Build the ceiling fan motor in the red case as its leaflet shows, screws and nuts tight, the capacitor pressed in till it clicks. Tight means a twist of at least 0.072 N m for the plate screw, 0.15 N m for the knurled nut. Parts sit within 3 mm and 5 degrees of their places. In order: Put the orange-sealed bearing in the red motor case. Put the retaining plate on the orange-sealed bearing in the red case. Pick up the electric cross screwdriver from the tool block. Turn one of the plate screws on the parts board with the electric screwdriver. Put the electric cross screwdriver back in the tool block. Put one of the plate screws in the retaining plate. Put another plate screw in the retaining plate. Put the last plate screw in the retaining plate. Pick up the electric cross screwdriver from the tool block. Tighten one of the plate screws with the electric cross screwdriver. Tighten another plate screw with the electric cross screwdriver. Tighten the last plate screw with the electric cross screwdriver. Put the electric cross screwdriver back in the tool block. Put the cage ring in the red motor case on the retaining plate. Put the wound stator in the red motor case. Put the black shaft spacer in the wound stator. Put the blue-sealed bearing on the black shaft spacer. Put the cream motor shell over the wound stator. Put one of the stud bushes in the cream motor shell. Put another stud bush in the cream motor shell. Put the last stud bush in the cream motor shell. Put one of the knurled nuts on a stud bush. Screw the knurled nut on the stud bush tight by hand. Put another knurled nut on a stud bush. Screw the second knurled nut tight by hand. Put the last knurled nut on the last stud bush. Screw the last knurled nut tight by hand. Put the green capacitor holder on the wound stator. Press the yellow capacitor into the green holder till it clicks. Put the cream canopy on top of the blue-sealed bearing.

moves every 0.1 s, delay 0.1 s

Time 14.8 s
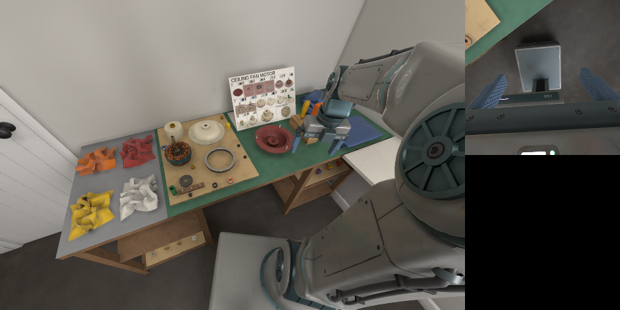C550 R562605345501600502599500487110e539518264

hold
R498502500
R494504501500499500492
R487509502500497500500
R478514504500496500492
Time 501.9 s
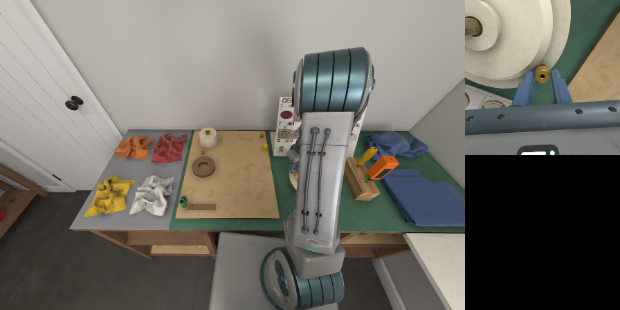C550 R567657362500600499412500453026e534533314

R500500499499476500500
R500499498499461499500
R500499499500454500500
R500500500500453500500
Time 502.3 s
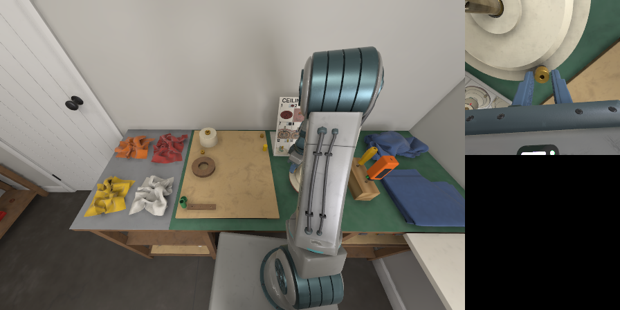C550 R567657362502600498437500422026e536533313

R501500501500454500500
R500500501500454500500
R500500500500454500500
R500500500500459500500
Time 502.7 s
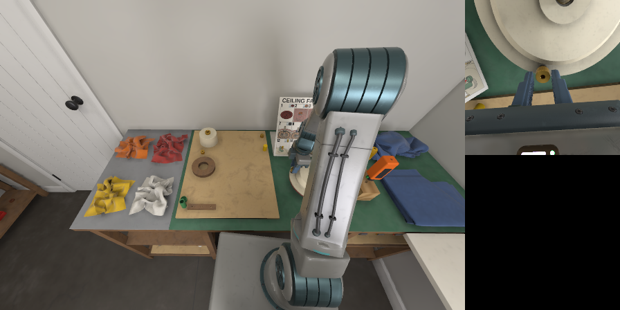C550 R567657363502600500501500400026e542532311

R500500500500476501500
hold
hold
R500500500500501500496
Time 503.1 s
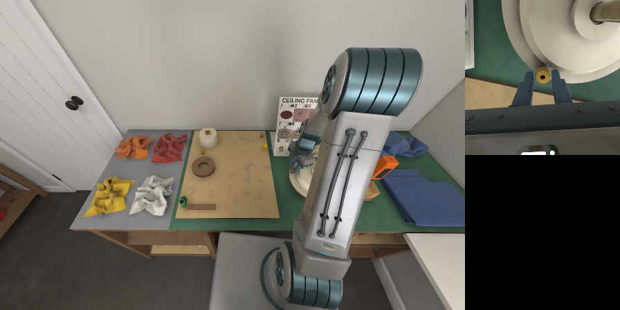C550 R567657363502600500531500405026e545531310

hold
R500500500500500500496
hold
hold
hold
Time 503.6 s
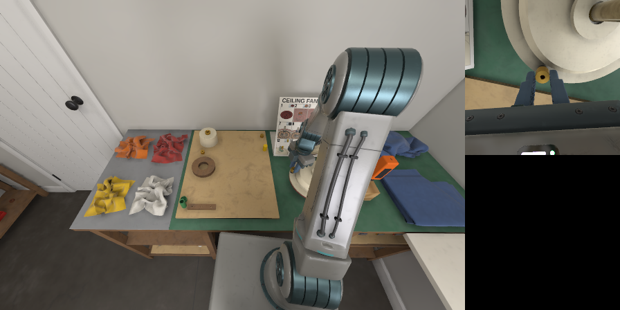C550 R567657363502600500530500405021e545531310

R500500500500506500496
R500500500500523500500
R499500500500538500500
R499500500500545499500
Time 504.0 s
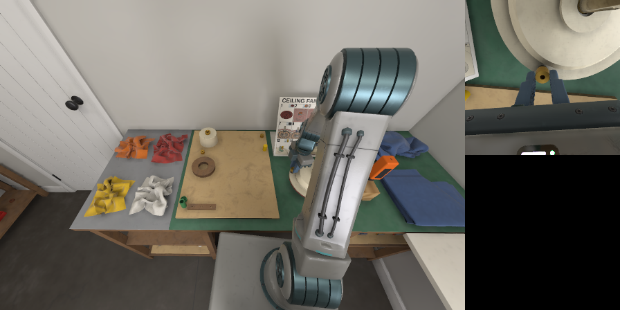C550 R567657363502600500508500400020e544531311

R499500500500546500500
R499500500500546500500
R499500500500546500500
R499500499500546500500
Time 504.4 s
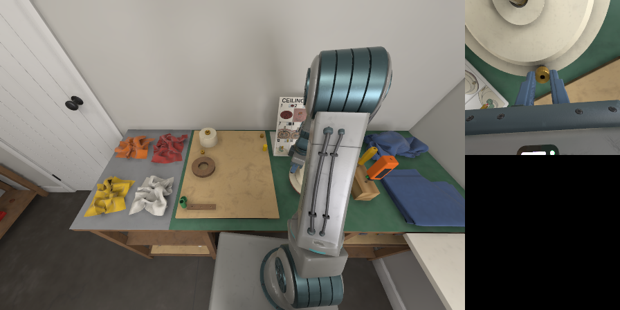C550 R567657362502600499444500417020e538532312

R499500499500540500515
R499500499500523500505
R499500499500508500500
hold
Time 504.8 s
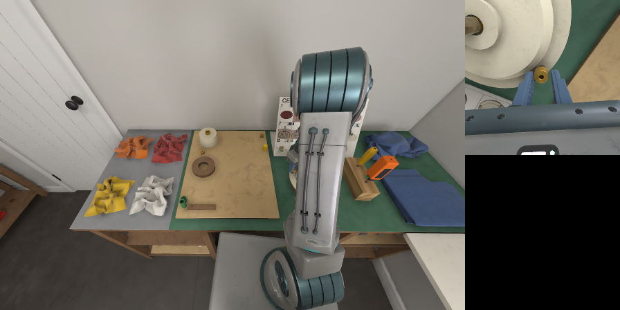C550 R567657361501600498413500451026e533533314

R500500500500494500500
R500499500500477500500
R500499500500462500500
R500500500500455500500
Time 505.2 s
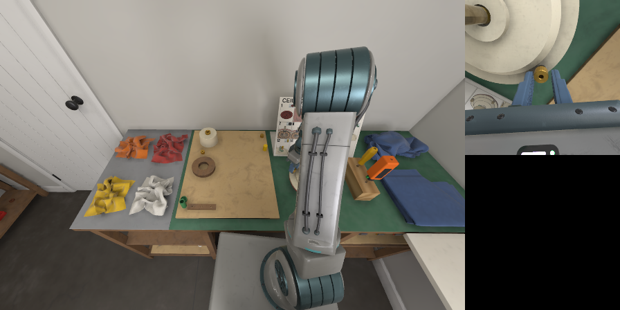C550 R567657362501600498425500433025e534533313

R500500500500454500500
R501500500500454500500
R501500499500454500500
R501500500499455500500
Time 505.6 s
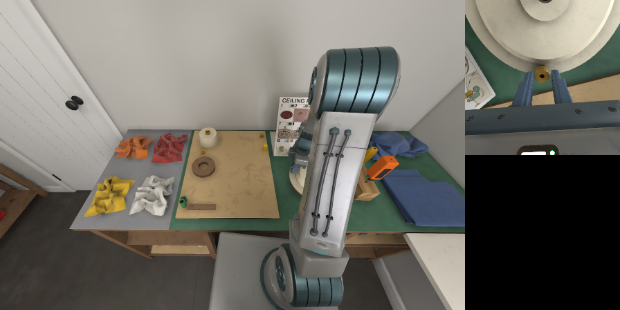C550 R567657363502600500484500401025e540532312

R501499500499460500500
R500500501500477501500
R500500500
R500500500500499500500
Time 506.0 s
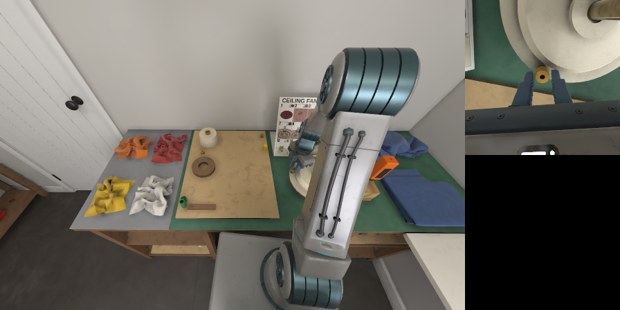C550 R567657363502600500529500404025e545531310

R500500500500500500496
hold
R500500500500501500496
hold
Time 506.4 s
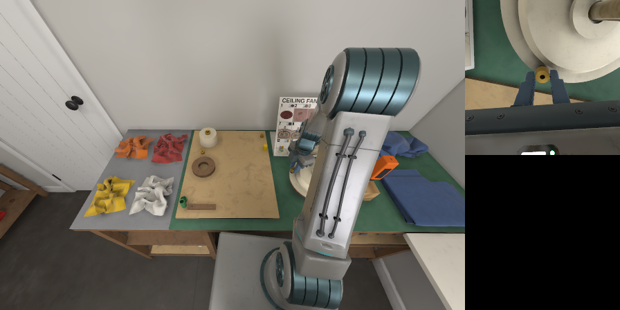C550 R567657363502600500529500404021e545531310

R500500500500505500496
R500500500500522500500
R500500500500538500500
R500500500500545500500
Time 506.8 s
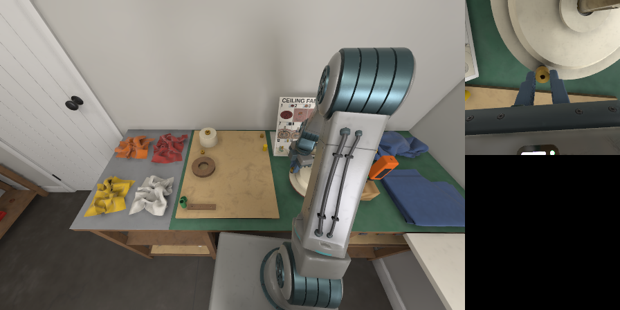C550 R567657363502600500508500400021e544531311

R500500499500545500500
R499500499500545500500
R499500499500545500500
R499500499500545500500
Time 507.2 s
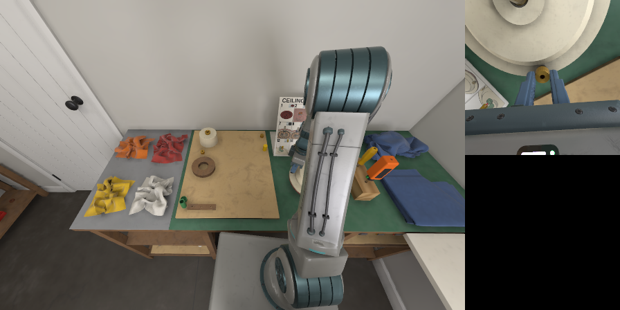C550 R567657362501600499444500417021e538532312

R499500499500540500500
R499500498499523500500
hold
R499500498500501500500
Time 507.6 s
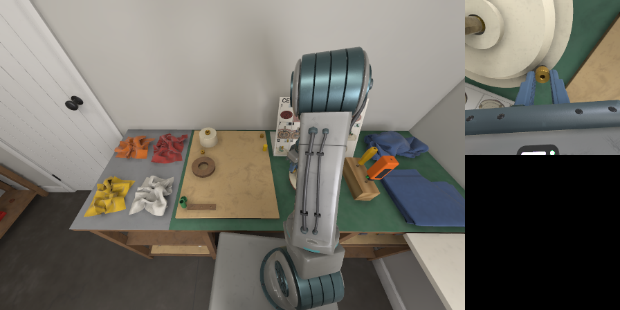C550 R567657361501600498413500450021e533533314

R499500498500500500500
hold
R500500500500500500500
hold
hold
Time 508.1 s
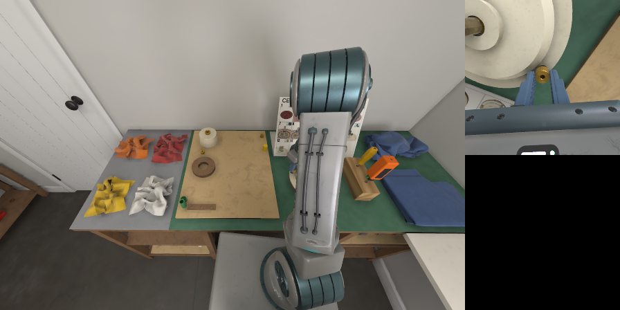C550 R567657362501600499413500451021e533533314

hold
R500500500500500500515
R500500500500500500505
R500500500500496500496
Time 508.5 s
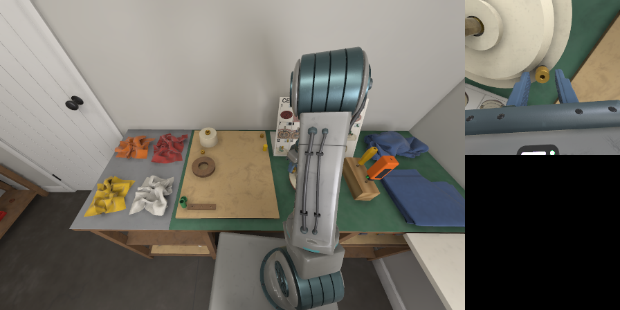C550 R567657362501600499413500451035e533533314

R500500499499480500500
R499500499499464500496
R499500500500456500500
R499500500500455500495
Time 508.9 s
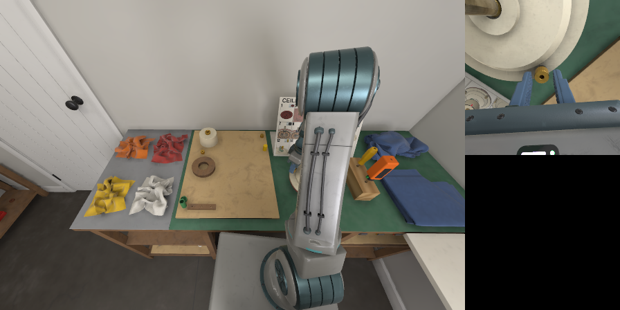C550 R567657362501600498435500424028e535533313

R500500500500455500500
R500499500500455500500
R501500500500455500500
R501500500500458500500
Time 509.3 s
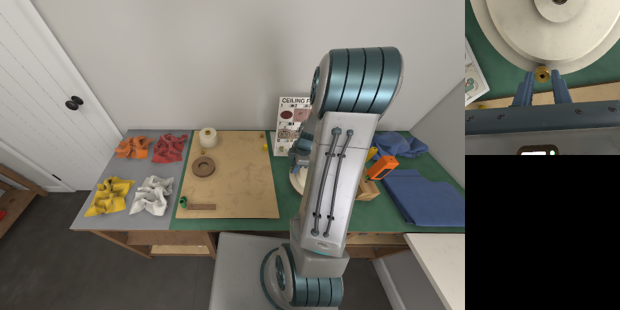C550 R567657363502600500497500400025e541532311

R500500500500474500500
R500500500
R500500500500499500500
R500500501500500500496
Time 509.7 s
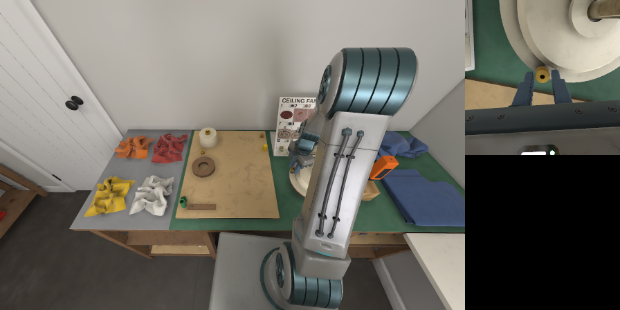C550 R567657363502600500528500404025e544531310

hold
R500500500500500500496
hold
R500500500500503501496
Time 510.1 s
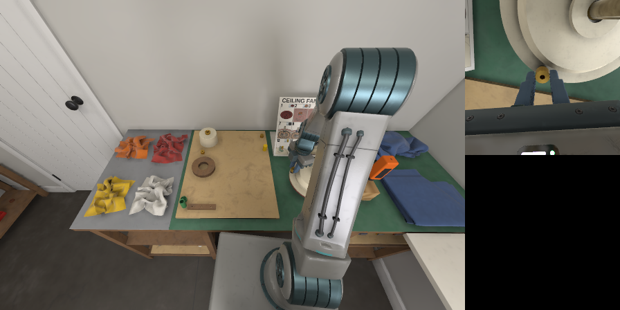C550 R567657363502600500528500404021e544531311

R500500500500519501500
R500500500500535500500
R500500500500543499500
R500500500500545500500
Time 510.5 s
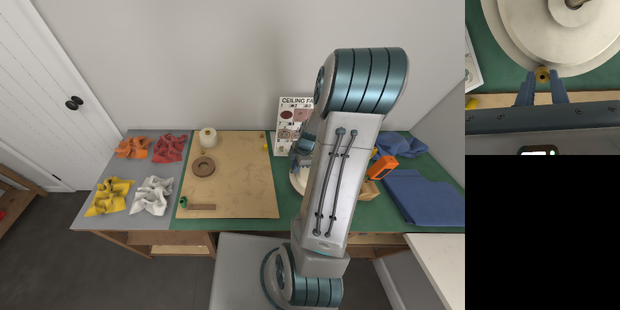C550 R567657363502600500494500400021e542532311

R500500500500545500500
R500500500500544500500
R500500500500544500500
R500500499500542500515
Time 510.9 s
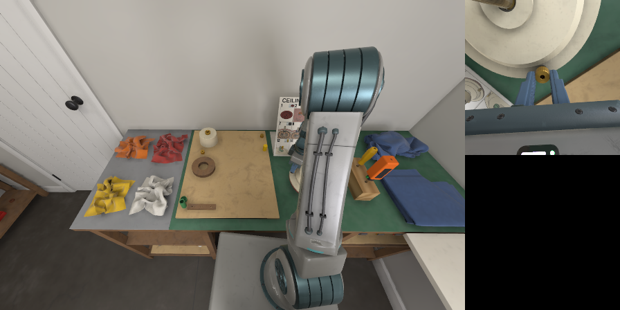C550 R567657362501600499434500425021e537533313

R499500499500527500505
hold
hold
R501500500500497500500
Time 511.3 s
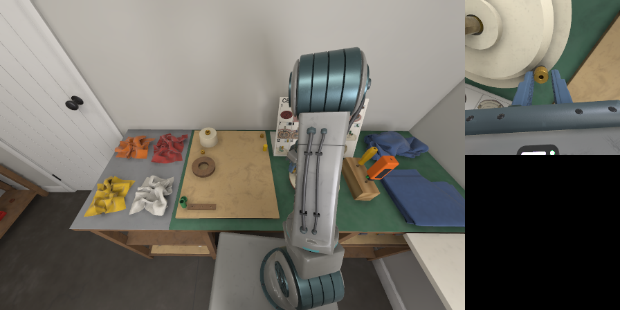C550 R567657361501600498414500449026e533533314

R500500500500481500500
R500499500500465500500
R500500499500457500500
R500500500500456500500
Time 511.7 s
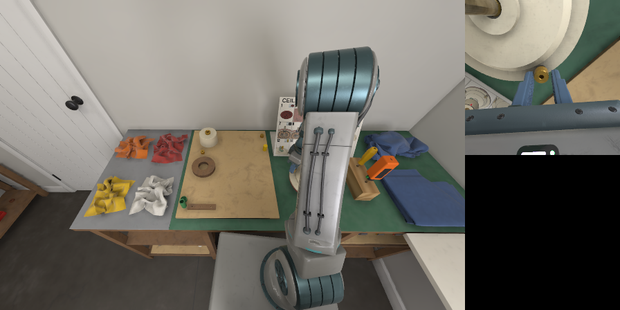C550 R567657362501600499436500423026e535533313

R500500500500456500500
R500500501500455500500
R500500500500455500500
R500500500500459500500
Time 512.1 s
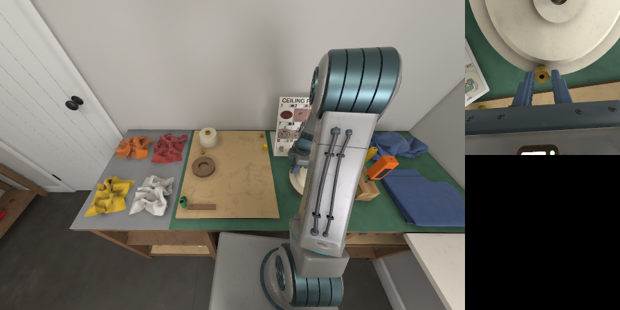C550 R567657363502600500496500400026e541532312

R500500500500474500500
hold
hold
R500500500500501500496
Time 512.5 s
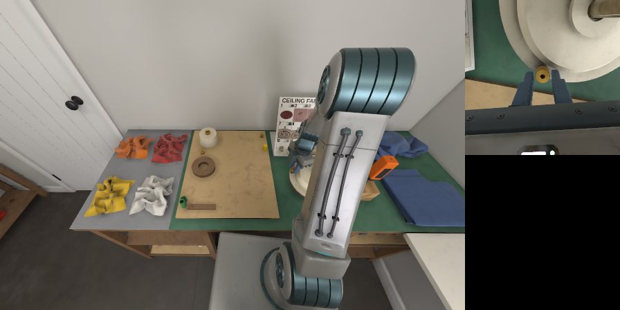C550 R567657363502600500528500404026e544531311

hold
R500500500500500500496
hold
R500500500500503500496
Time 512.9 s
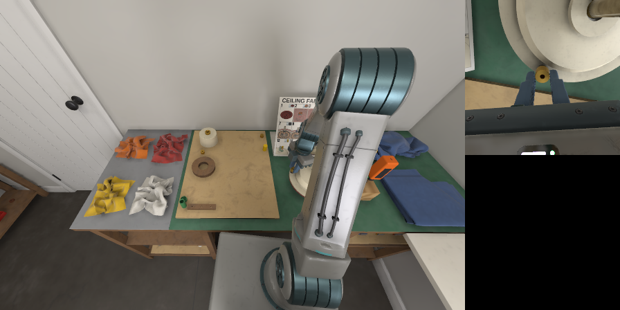C550 R567657363502600500527500404021e544531311

R500500500500518500500
R500500500500534500500
R500500500500543500500
R501500499500544500500
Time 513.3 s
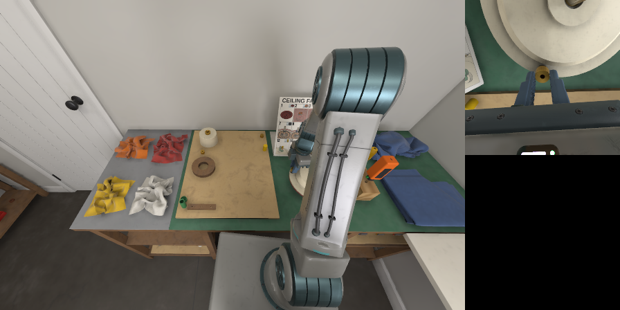C550 R567657363502600500494500400021e542532311

R501500499500544500500
R501500499500544500500
R500500499500544500500
R500500498500541500500
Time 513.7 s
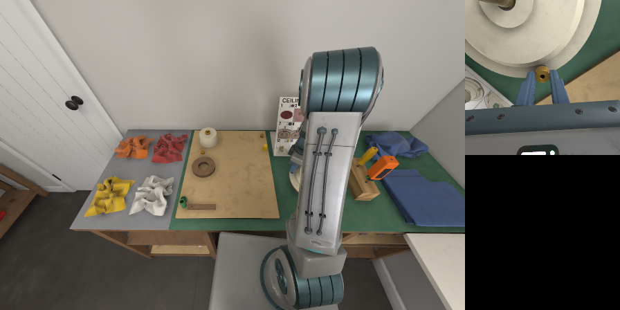C550 R567657362501600499435500424021e536533313

R500500498499526500500
hold
hold
R500500498500500500500
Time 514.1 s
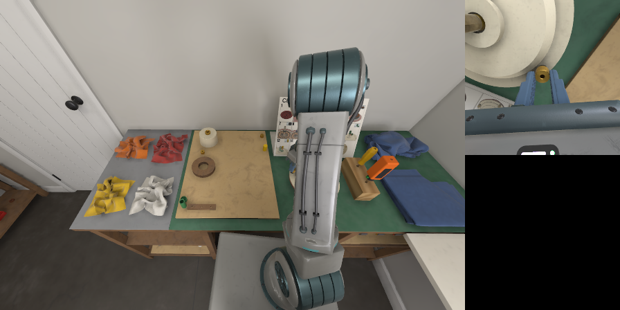C550 R567657362501600498414500448021e533534314

hold
hold
R500500500500500500500
hold
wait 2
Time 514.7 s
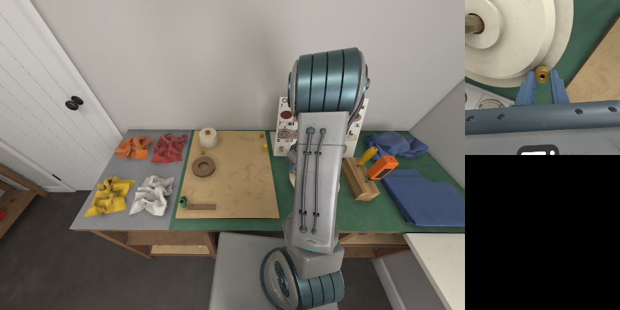C550 R567657362501600499414500449021e533534314

R500500500500500500515
R500500500500500500505
R500500500500498500496
R500500499499484500500
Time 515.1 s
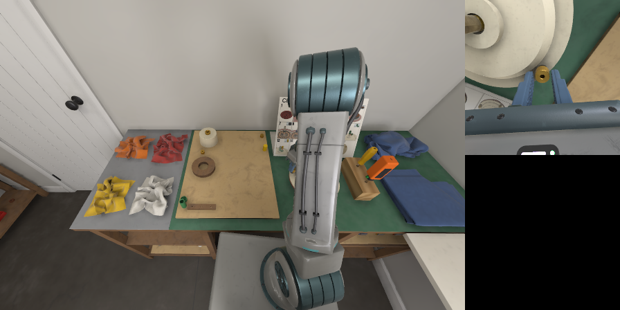C550 R567657362501600499414500449026e533534314

R500499498499468500500
R500499499500459500496
R500500499500456500500
R500500500500456500500
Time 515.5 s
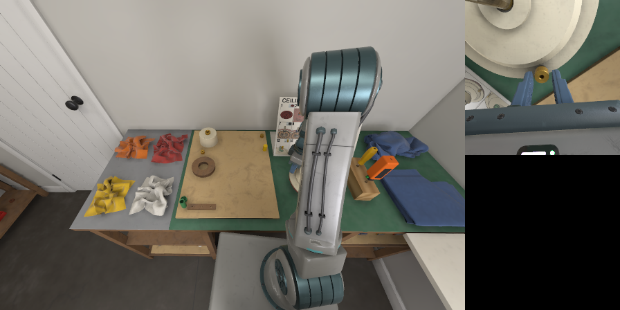C550 R567657362501600499446500416027e536533313

R500500500500456500500
R500500500500456500500
R501500500500458500500
R501500500500471500503
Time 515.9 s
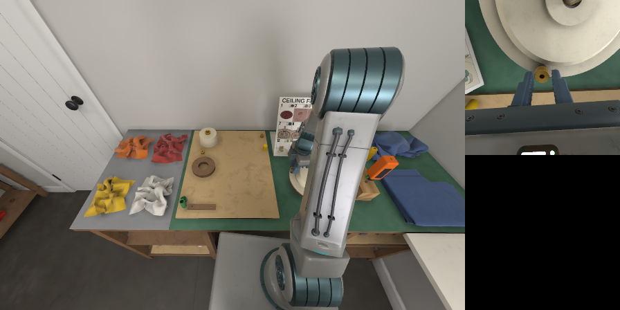C550 R567657363502600500509500400027e541532311

hold
R500500500500498500496
hold
R500500500500500500496
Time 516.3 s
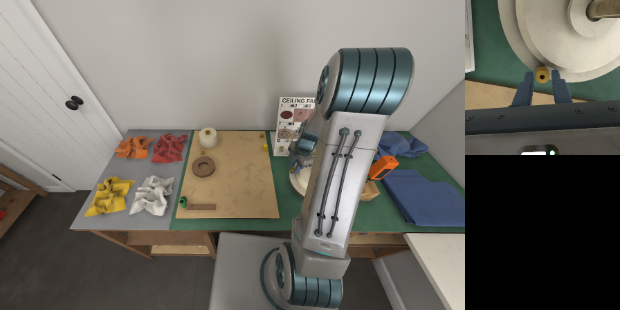C550 R567657363502600500527500404026e543531311

hold
R500500500500501500496
hold
R500500500500500500496
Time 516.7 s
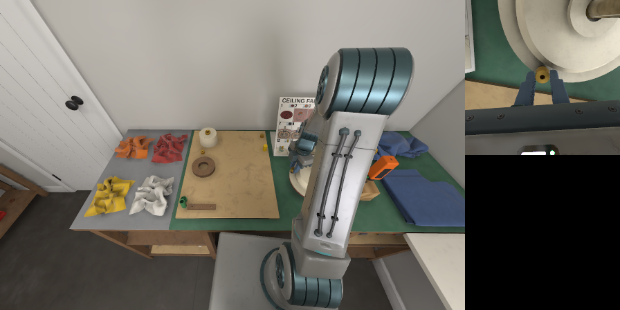C550 R567657363502600500526500403021e543531311

R500500500500501500500
R500500500500514500500
R500500500500531500500
R500500500500541500500
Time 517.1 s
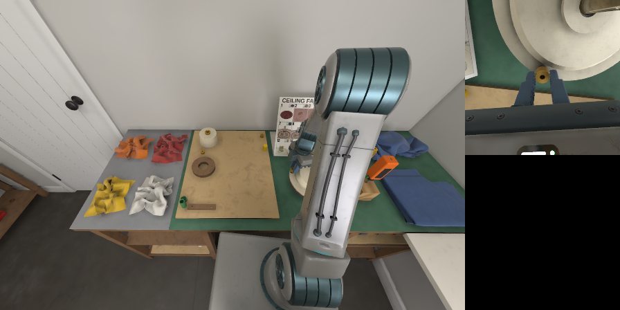C550 R567657363502600500512500401021e543532311

R500500500500544500500
R500500500500544500500
R500500499500543500500
R499500499500543500500
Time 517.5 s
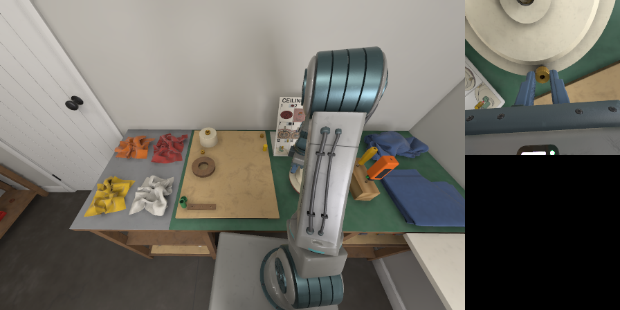C550 R567657362502600499450500413021e537532313

R499499500500542500514
R499499500500529500505
R500499500500511500496
R501500499500488500500
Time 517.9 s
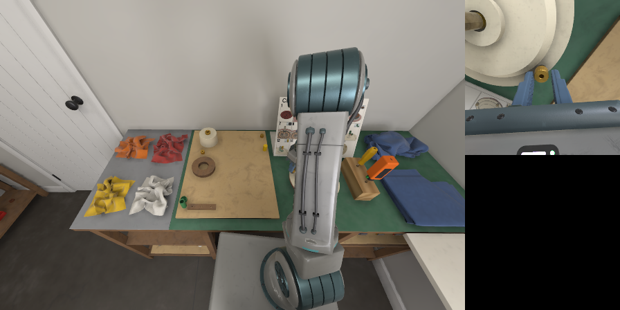C550 R567657362501600498415500447026e533534314

R501500500500468500496
R500500500500459500495
R500500499500457500500
R500500499500457500500
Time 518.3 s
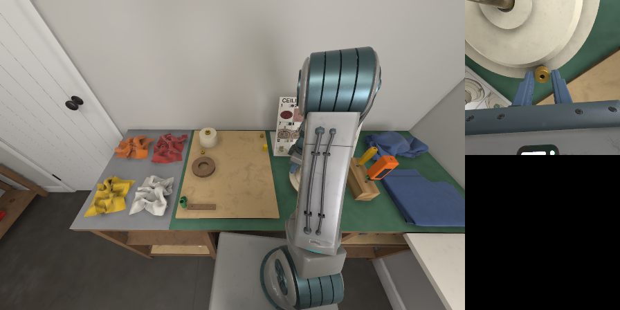C550 R567657362501600499446500416025e536533313

R500500500500457500500
R500500501500457500500
R500500501500458500500
R500500500500471500500
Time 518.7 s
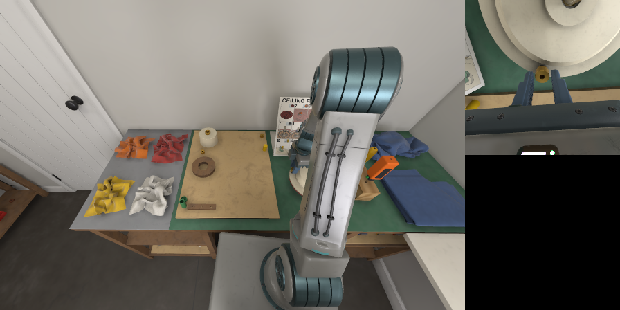C550 R567657363502600500507500400025e541532311

R500500500500488500500
hold
R500500500500500500496
hold
